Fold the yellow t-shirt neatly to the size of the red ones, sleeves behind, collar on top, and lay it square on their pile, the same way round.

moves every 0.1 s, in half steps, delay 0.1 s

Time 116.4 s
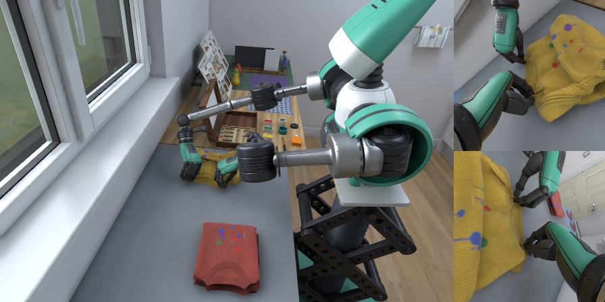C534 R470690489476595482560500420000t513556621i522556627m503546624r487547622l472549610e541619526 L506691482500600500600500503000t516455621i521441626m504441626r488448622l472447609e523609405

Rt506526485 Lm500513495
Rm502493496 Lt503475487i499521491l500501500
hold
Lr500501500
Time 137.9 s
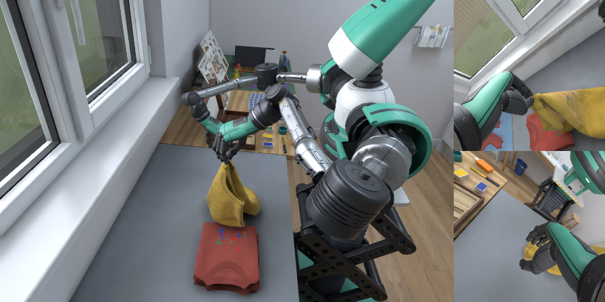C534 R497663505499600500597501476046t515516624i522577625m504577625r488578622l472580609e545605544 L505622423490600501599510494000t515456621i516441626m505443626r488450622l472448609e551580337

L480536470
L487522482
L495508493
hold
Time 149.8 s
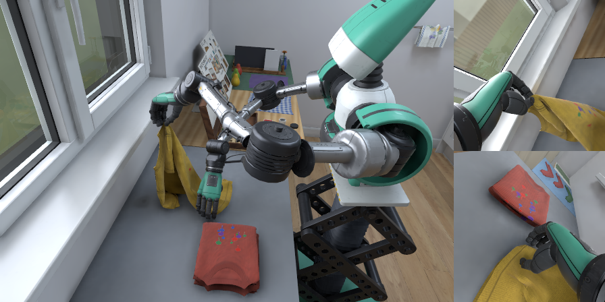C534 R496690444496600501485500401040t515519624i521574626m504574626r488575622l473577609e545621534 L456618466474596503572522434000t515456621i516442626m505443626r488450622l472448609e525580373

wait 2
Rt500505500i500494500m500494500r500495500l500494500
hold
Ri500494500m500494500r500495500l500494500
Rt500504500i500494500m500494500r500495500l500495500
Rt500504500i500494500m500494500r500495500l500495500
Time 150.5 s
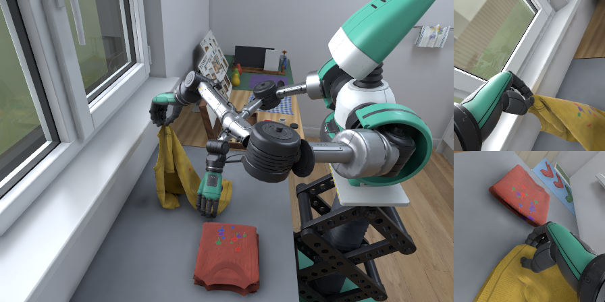C534 R496690445496600501485500401031t515522624i521568626m504568626r488570622l473571609e545621534 L456618466474596503572522434000t515456621i516442626m505443626r488450622l472448609e525580373

Rt500505500i500494500m500494500r500495500l500495500
Rt501505500i500493500m500494500r500495500l500496500
Rt501506500i500494500m500494500r500495500l500496500
Rt501506500i500493500m500494500r500495500l500496500
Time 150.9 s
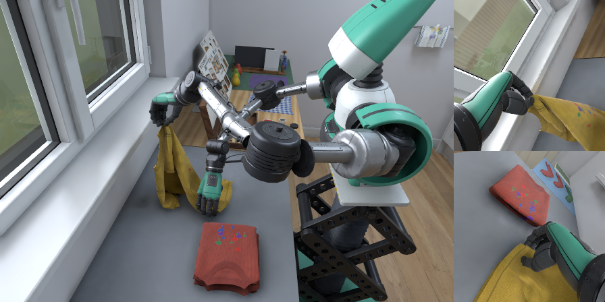C534 R495690445496600501485500401020t514525625i521560626m504561626r488564622l473565609e545621534 L456618466474596503572522434000t515456621i516442626m505443626r488450622l472448609e525580373

R502506499t501506500i500493500m500494500r500495500l500496500
Rt501507499i500493499m500494499r500495500l500496500
Rt501507499i500492498m500494499r500495500l500496500
Ri500493498m500494499r500495500l500496500
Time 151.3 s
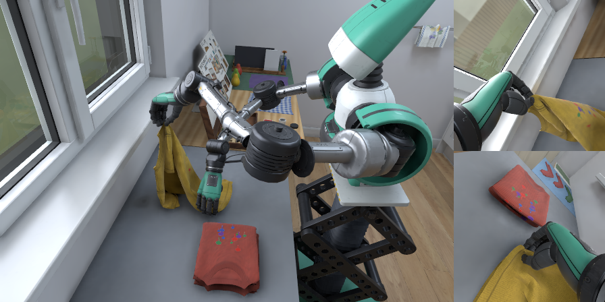C534 R495690445496600501485500401008t514530624i521552626m504553626r488557622l472560609e545621534 L456618466474596503572522434000t515456621i516442626m505443626r488450622l472448609e525580373

Rt501505500m500495500r500495500l500496500
Rt501502500i499501501m500499500r500493500l500494500
Rt502516496i499494498m501496498r500493500l500492500
Rt503529489i498486494m501492496
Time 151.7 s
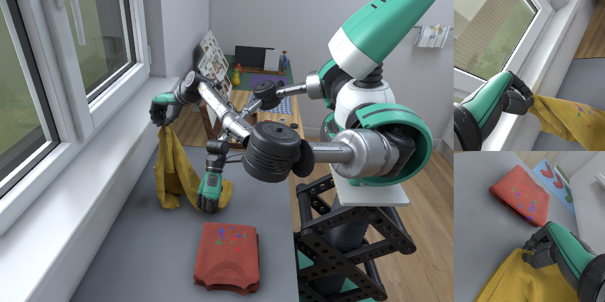C534 R496690444496600500485500401003t514532625i521550625m504550626r488550622l472554609e545621534 L456618466474596503572522434000t515456621i516442626m505443626r488450622l472448609e525580373

Rt505536483i498481490m501490494
Ri498481490m501489494
Rt505535483
hold
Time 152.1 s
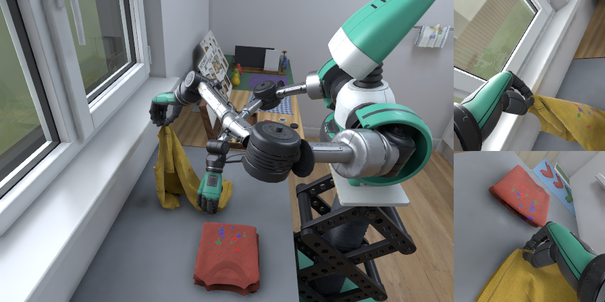C534 R495690444496600500485500401000t515535624i521549625m508550626r488547622l472549609e545621534 L456618466474596503572522434000t515456621i516442626m505443626r488450622l472448609e525580373

hold
hold
hold
R501508502
hold
R503506501
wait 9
R505500507501496497500 L501498497
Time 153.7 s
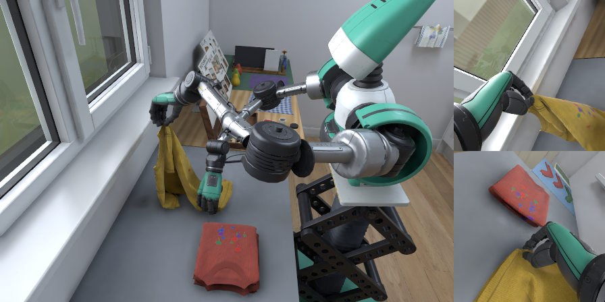C534 R495690444496600500485500401000t515535624i521549625m508550626r488547622l472549609e545621534 L456618466474596503572522434000t515456621i516442626m505443626r488450622l472448609e525580373

R509490513501492497500 L499494496499500498500
R510482518502490499500 L500492493
R511474519502490499500 L502490492500498500500
R513470523502490499500 L503490491
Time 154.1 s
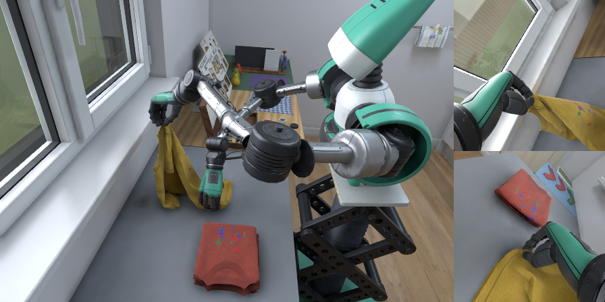C534 R497688448497600501491501400000t515535624i521549625m508550626r488547622l472549609e546620537 L456617465474597503573521435000t515456621i516442626m505443626r488450622l472448609e525580372

R513468525501488497500 L502490489502498499500
R513466525501486497500 L504490488501498497500
R515464529502486496500 L505490487
R516460530503486498500 L506488484499498498500
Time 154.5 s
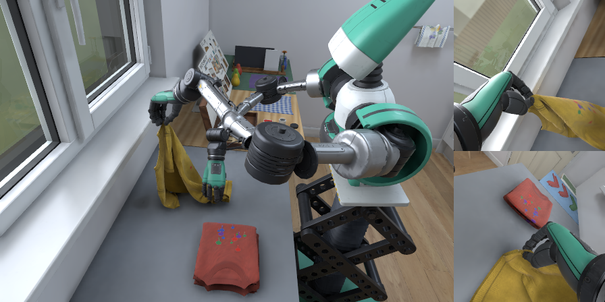C534 R500681453498600501500501400000t515535624i521549625m508550626r488547622l472549609e547617541 L456615462475597503574521436000t515456621i516442626m505443626r488450622l472448609e526579370

R517458535503484498500 L505488482
R518456536503482498500 L506486481500498500500
R517454539505482497500 L508488480502496499500e509488484
R518450541506480498500e507470524 L508486477
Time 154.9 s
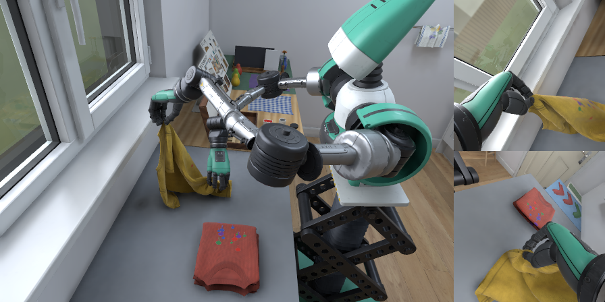C534 R504672460499600504512504401000t515535624i521549625m508550626r488547622l472549609e549613547 L458612459476597503575521437000t515456621i516442626m505443626r488450622l472448609e527578367

R521446544506478498500e508466526 L510486476501496497500
R525442546507478500500 L512482472500496500500
R527440549507476500500 L513484466500494500500
R528436554508474502500 L515482463502494499500
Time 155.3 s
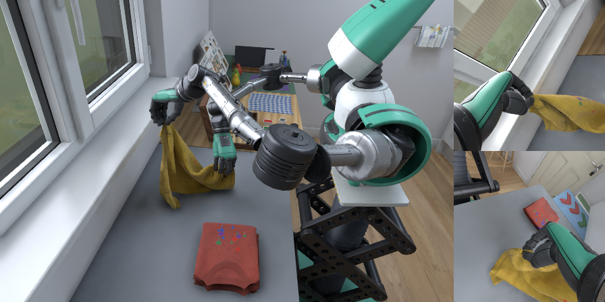C534 R509660470498600508528508404000t515535624i521549625m508550626r488547622l472549609e552606552 L460610453476597502577521440000t515456621i516442626m505443626r488450622l472448609e530577362

R527434557508472502500 L520482462502492499500
R528432558509470503500 L523482460502492499500
R527432559511470505500 L524482461502492499500
R522432560511470505500e518462522 L527482465502492499500
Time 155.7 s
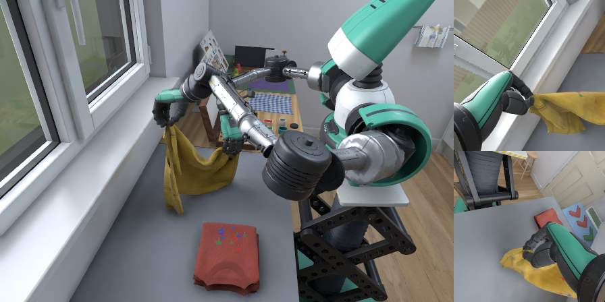C534 R514647482492599513546515413000t515535624i521549625m508550626r488547622l472549609e556600558 L464606445477597503580521444000t515456621i516442626m505443626r488450622l472448609e534576355

R519434560512470504500 L528484471503490501500
R517434559512468506500 L531484474503490501500
R517434559512468506500 L535486476502490499500
R515432560510470508500 L540486477500488500500
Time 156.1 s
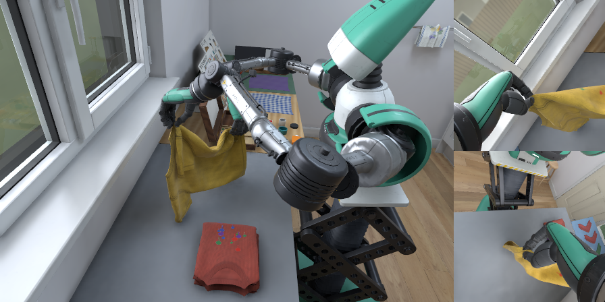C534 R518633494484597518563524426000t515535624i521548625m508550626r488547622l472549609e560594562 L470603439476597503584522450000t515456621i516442626m505443626r488450622l472448609e539576349

R513434561511472509500 L541486479501488502500e523492477
R513436561511472509500 L544484479503488501500e524488478
R513438557511472509500 L545488481503488501500
R512442552508474509500 L546488485503488501500
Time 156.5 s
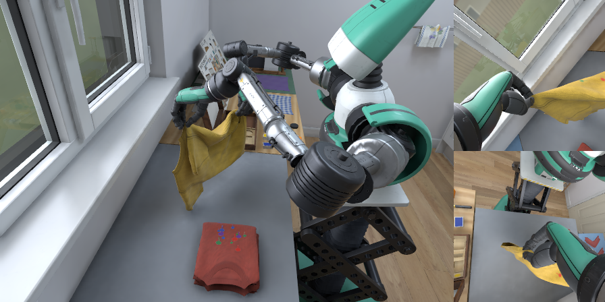C534 R521620506474594520574533442000t515535624i521548625m508550626r488547622l472549609e565588566 L479600435475597502588524458000t515456621i516442626m505443626r488450622l472448609e543574345

R509450548507476510500 L543494488502488499500
R507456541507478510500 L540492492503490501500
R505462535507480510500 L539494493503490501500
R506468533506480508500e521478510 L537496494503490501500
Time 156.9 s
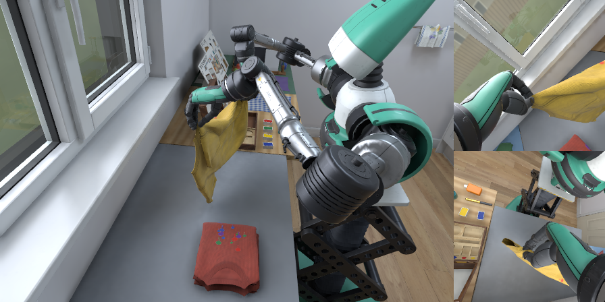C534 R522611515464591519580541456000t515535624i521548625m508550626r488547622l472549609e570586569 L488599433474597503590525466000t515456621i516442626m505443626r488450622l472448609e546574342

R505470528506482508500e524472510 L534498496503492501500
R504472527506484508500 L532498497503492501500
R504474524503484508500 L531496496504492499500
R503478522503484508500 L529496497504492499500
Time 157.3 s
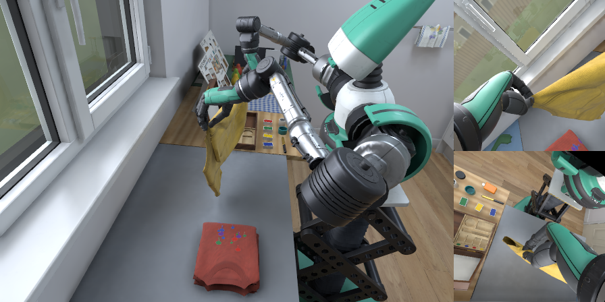C534 R523605520456588517582547468000t515536624i521548625m508550626r488547622l472549609e574582570 L494598432473596504592527472000t515456621i516442626m505443626r488450622l472448609e548574341

R504480519503486508500 L528498498503494501500e509490496
R503484518505488507500 L527498496501494502500
R501486516502488506500e515492504 L524500496503494501500
R501488512502488506500e518490505 L522500497503494501500
